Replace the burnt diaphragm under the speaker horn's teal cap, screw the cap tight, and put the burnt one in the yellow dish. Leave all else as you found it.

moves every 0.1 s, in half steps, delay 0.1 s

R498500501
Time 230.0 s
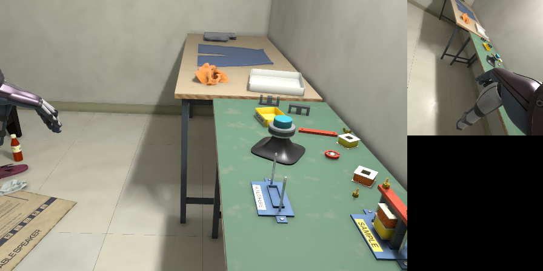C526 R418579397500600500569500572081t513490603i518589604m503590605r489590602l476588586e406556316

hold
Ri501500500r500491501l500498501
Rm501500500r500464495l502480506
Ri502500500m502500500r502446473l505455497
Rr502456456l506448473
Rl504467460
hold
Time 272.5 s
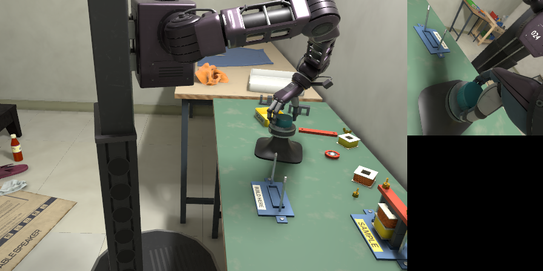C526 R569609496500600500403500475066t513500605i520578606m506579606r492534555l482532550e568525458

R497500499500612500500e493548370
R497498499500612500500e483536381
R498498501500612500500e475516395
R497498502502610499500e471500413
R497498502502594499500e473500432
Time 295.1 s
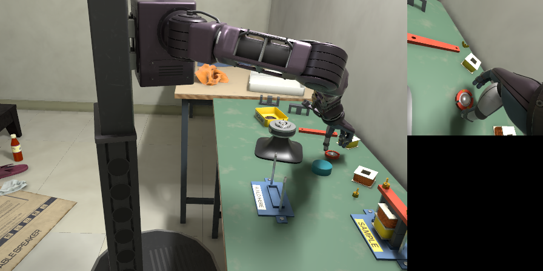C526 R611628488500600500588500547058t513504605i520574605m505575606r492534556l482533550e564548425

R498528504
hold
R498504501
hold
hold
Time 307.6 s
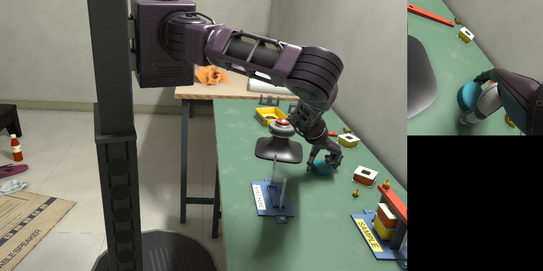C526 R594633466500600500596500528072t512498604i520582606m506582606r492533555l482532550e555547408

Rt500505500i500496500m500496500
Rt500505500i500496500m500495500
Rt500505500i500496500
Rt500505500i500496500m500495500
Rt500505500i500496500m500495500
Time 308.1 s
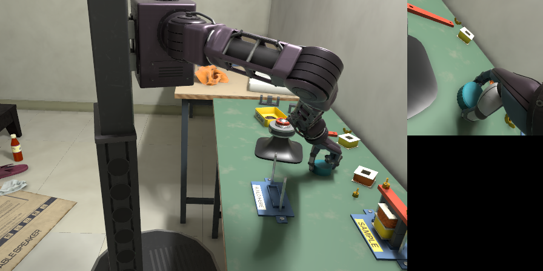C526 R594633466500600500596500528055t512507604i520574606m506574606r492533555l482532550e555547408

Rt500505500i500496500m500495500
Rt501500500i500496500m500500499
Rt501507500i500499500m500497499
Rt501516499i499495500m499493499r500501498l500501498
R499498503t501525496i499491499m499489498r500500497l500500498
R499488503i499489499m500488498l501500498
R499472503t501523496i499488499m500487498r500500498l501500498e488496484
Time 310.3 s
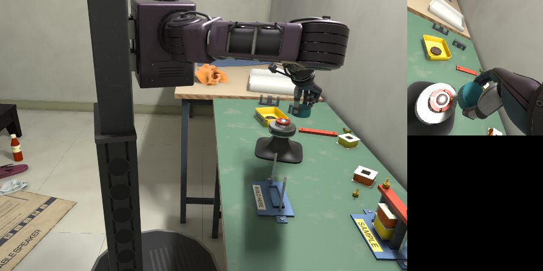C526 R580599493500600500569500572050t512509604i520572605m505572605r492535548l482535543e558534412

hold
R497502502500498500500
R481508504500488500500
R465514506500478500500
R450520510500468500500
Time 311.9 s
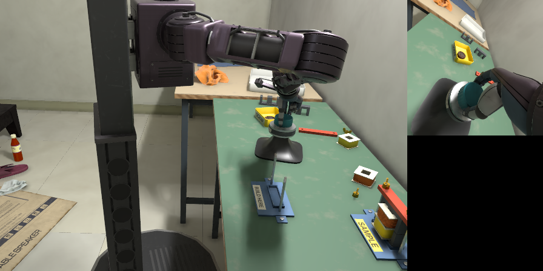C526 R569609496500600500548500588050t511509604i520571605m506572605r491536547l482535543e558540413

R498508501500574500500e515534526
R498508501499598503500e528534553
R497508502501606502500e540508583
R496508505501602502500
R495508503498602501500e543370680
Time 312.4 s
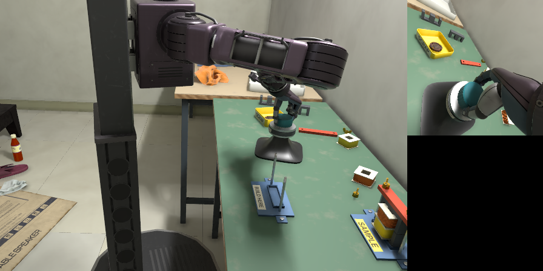C526 R568609496499600500589501545050t511509604i520572605m506572605r491536547l482535543e563545422

R500508500496610500500e520352705
R504506495495616499500t506523496e491384687
R502506496496618498500e476428652
R502506496497618499500e471454623
R502506496497618499500e476478587
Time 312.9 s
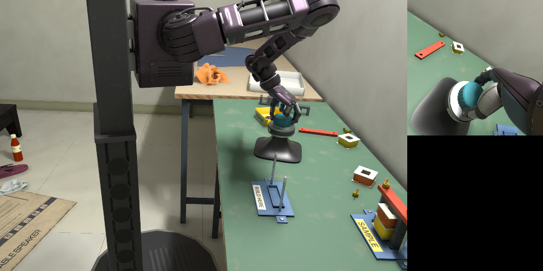C526 R568609497499600501590501457050t513509604i520571605m506571605r491536547l482535543e566519462

R502506499499618498500t501525496i498490500m500490499e487500554
R502506499499618498500
R502506499500618500500
R501506497498618501500e512532493
R501506497498616501500e510524490
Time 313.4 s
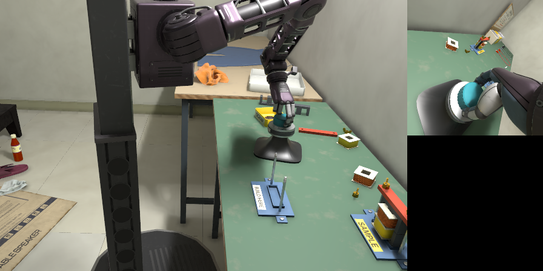C526 R568609496500600501514501401050t512508604i519570605m506571605r491536547l482535543e564519473

R500506500498616501500
R500506500500618500500
R502506499500616500500
R502506499500616500500
R500506500500616500500
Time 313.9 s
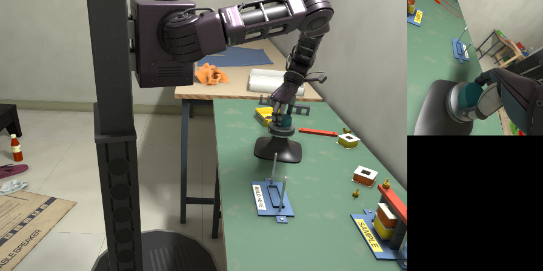C526 R569609496500600500426500433050t511509604i519571606m506571606r491536547l482535543e567524467

R500506500500616500500t505524496i499489499m500488498e508518413
R500506500501618502500e506536389
R502506499501618502500e497550370
R501506497500616500500e487546372
R501506497500616500500
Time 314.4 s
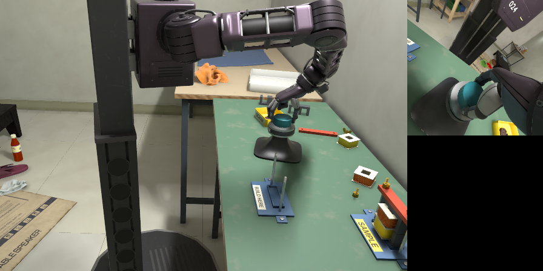C526 R569609496500600500403500524050t513509604i519572605m506572606r491536547l482535543e569530444

R501506497500616500500e473508407
R500506500501604502500e473506424
R500506500501584502500t501522496i499487499m500486498e476510438
R500506500501552502500
R500506500501526502500
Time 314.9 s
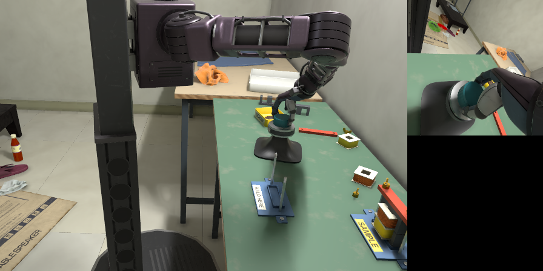C526 R569609496500600500456500590050t514510604i519572605m506573605r491536547l482535543e563533422

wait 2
R500504500t500522496i499488499m499488498
R500502500t500511499i499494500m500494499
R500498500t500499500i500501500m501500500
R500498500500496500500t500498500i500502500m500502500
R500498500500488500500t500496500i500504500m500504500
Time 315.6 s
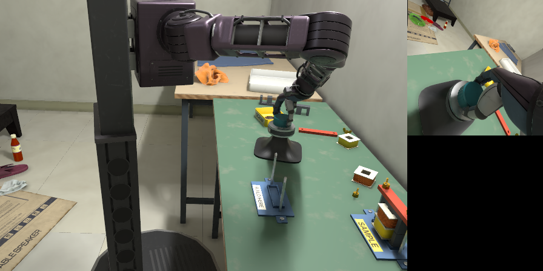C526 R568609496500600500466500594052t513509604i520573605m506573605r491536547l482535543e562532420

R498498501499468498500t500490500i500507500m500507500r500499502l500500501
R499498503499446498500t500492500i500507500m500507500r500499503l500499503
R498500504500418500500t499495500i500501500m500502500r501497504l501498504
R499500503500400500500t499500500m499498500r500499505l501499504
R499500503500390500500i500497500l500500503
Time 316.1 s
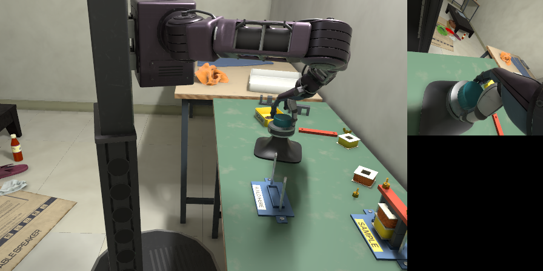C526 R569609496500600500436500577069t513500604i520581605m506581606r491534550l482534545e564537425

R498498504500388500500r500501503l500500502e526502594
R497498502500386500500r500500502e520472604
R497498502499386498500r500500502l500500501e512446618
R498498501499388498500e501436619
R498498501497388499500e489436619
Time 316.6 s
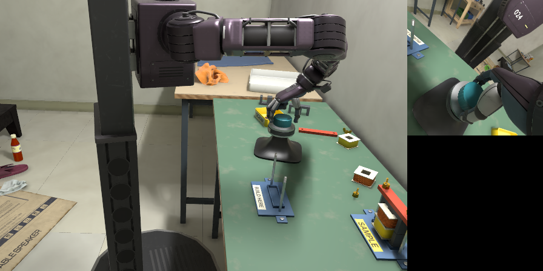C526 R569609496500600501400500493065t513500604i520578605m505578606r492534554l482533549e570535447

R500498500499388498500l501500501e482442605
R497500499500388500500e478452586
R497500499500386500500
R497498499500388500500
R498498501499388498500
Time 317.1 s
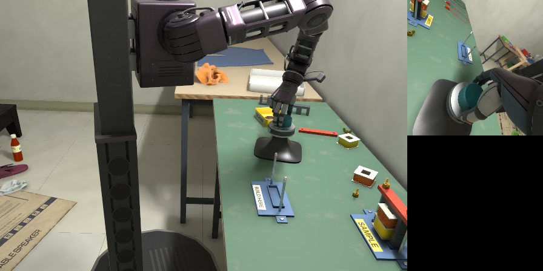C526 R569609496500600500449500414065t512500604i520578605m505578606r491534555l482533550e566522471

R498498501499388498500e483470526
R497500502500388500500
R497500502500388500500
R498498501500390500500e487466501
R498498501500388500500e493474483
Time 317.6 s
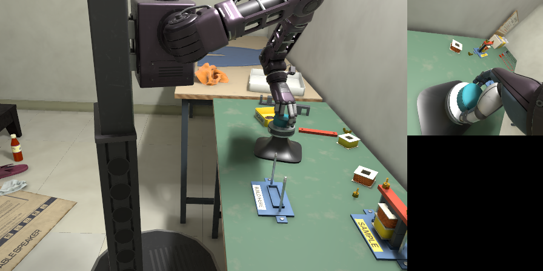C526 R569609496500600500541500409065t512500604i520578605m505578606r491534555l482533550e562515475

R498500501500388500500e510494453
R498500501500390500500e523514420
R500500500502390499500
R499500503502388499500e516516392
R498498504503388501500e513534357
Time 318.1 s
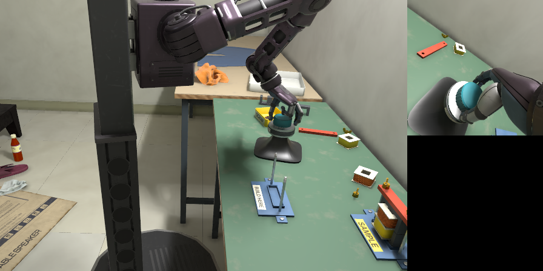C526 R569609496499600499598500481065t512500604i520578605m505578606r491534555l482533550e564513463

R498498501502388499500e503552332
R500498500502388499500e488556337
R500500500502392499500e476546364
R501498502502410499500e474528406
R502498503502432499500e482510448
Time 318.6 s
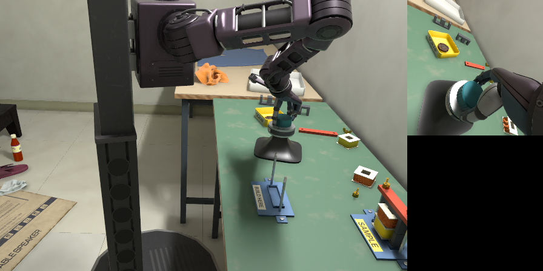C526 R568609496499600499573501569065t512500604i520578605m505578606r491534555l482533550e564523429

R502498503502462499500
hold
hold
R501498502500500500500
hold
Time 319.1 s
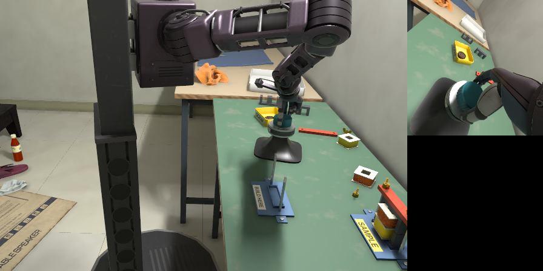C526 R569609496500600500548500588065t512500604i520578605m505578606r491534555l482533550e561524422

R498500501
R497500502t500506500i500495500m500496500
R496500505500502500500
R497500506500504500500i500495500m500496500e501514493
R498500504500504500500t500505500i500495500m500495500e499518489
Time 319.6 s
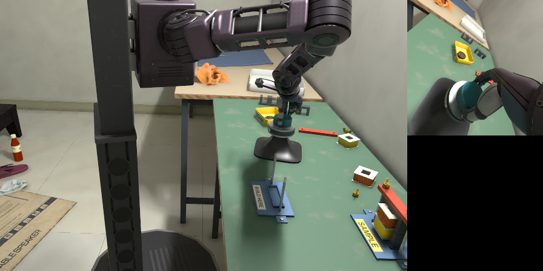C526 R569609496500600500548500588058t513504604i520574605m505575606r491534555l482533550e561524422

R498500501500514500500t500501500i500495500m500495500e498530485
R499500503500530500500i499500500m500495499e500548479
R498502504500558500500t501500500m500495499e505576488
R498504501500586500500t501505500i500498500m500499499
R497502499500602500500t502515500i500493500m500495500r500500498l500500499
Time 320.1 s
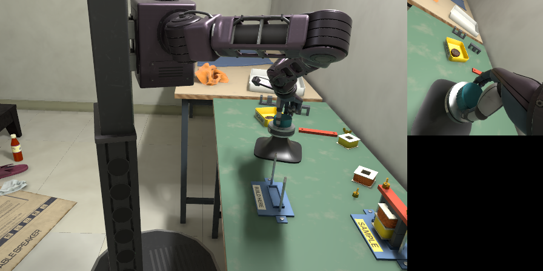C526 R568609497500600500565500576054t512505604i519572605m505570605r491534555l482533550e562534419

R495502503500604500500t502523498i500489499m500491498l500500498e536504599
R494504506498602501500t502524497i499488499m500488498r500500497e537428649
R499504505497606499500t503523497i499487499m500487498l501500498e521384686
R503504501496612498500m500487498r500500498l501500498e498396678
R502504499496616498500t505523497r500500498e480424654
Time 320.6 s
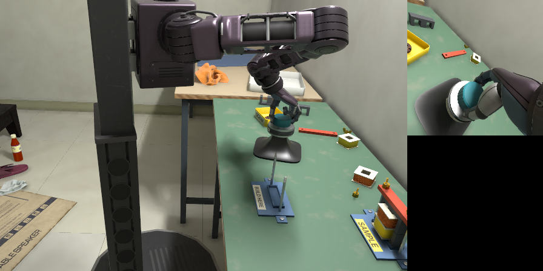C526 R568610497498600501600502500050t510508604i520570605m505570605r491534553l482533548e569529446

R502504499497618499500r500500498l500500498e471448627
R502504499499618498500e474470595
R503504501499618498500t504524496m500489498r500500498l500500498e480486569
R503504501500616500500
R504504502500614500500
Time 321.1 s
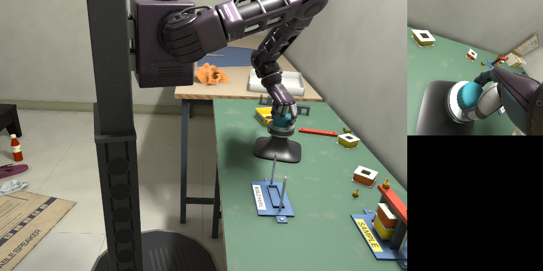C526 R568610496500600500555500417050t512507605i520569605m505569605r492534550l482534545e563517473

R503504501500616500500r500501498l500501499e511532496
R503504501500614500500e509524492
R503504501499616498500
R503504501499616498500
R504504500499616498500
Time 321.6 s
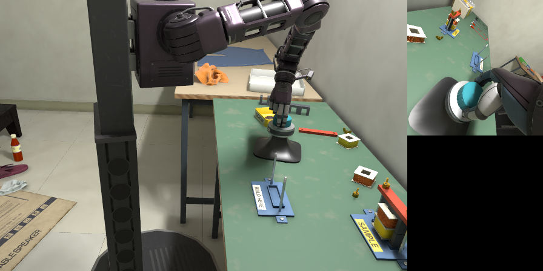C526 R568610497499600500463500407050t512507604i520570605m505569605r492535548l482534544e565522472

R504504500502616499500
R504504500502616499500
R504504500500616500500
R503504498499616498500e506524402
R503506498499616498500e500544375
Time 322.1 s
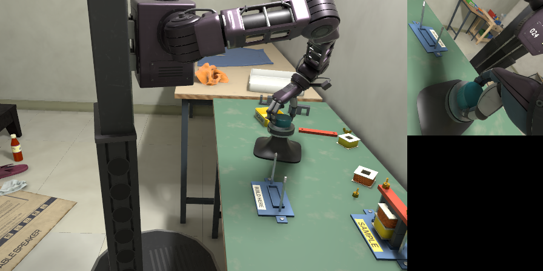C526 R568610497499600500402499478050t512507604i520570605m505570605r492535548l482535544e569527458

R503504498499618498500e491548367
R503504498500618500500
R502504499500618500500e474506402
R502504499502610499500e470500411
R500504500502590499500e475498436
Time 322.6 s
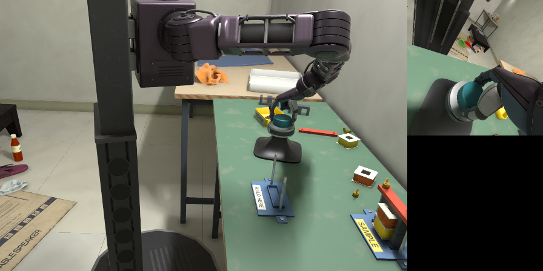C526 R568610497500600499427500568050t512507604i520570605m505570605r492535548l482534544e566533431

R500504500502566499500e481500455
R500504500500536500500
Rt505524497i498488499r500501499l500501499
hold
hold
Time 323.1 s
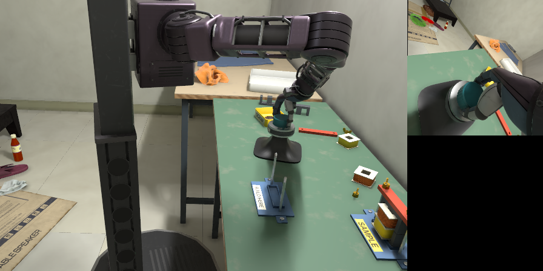C526 R568610497499600500466500594050t512507604i520570606m505570605r492535548l482535543e563532421

R498500501499502498500t502516499i499492499m500493499
R498496501t500504500i500498500m500498500e498502497
R498494501500498500500t499498500i500501500m500501500e497510490
R500496500502488499500t500497500i500504500m500504500e499518494
R500498500502466499500t500494500i500507500m500507500r500499501l500499501
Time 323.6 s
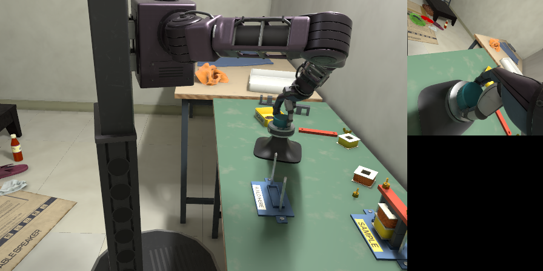C526 R568610497499600500466500594053t513506604i519571605m505570605r492535547l482535543e562533421

R500500500499444498500t500493500i500508500m500508500l500498502
R499498503500418500500t500496500i500504500m500505500r500499505l501498505
R499500503500400500500t500499500m500501500l500499503
R498500504500390500500t500501500i500499500l500500502e527512579
R497500502500388500500r500500502l500500501e526494594
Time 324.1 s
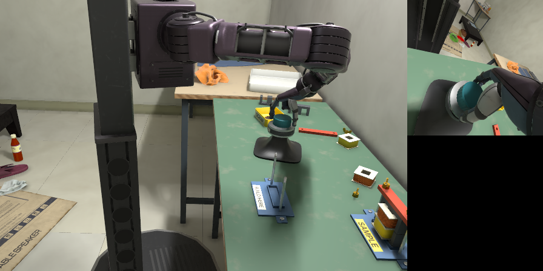C526 R569609496500600500423500564067t512499604i519579606m505578605r492534551l482533546e566539428

R497498502500386500500t500501500r500500502e519464606
R498500501499386498500l500500501e512450618
R498498501499388498500r500500502l500500501e500440617
R498498501499388498500l500500501e489438614
R500498500499388498500r500500502l501499502e480438606
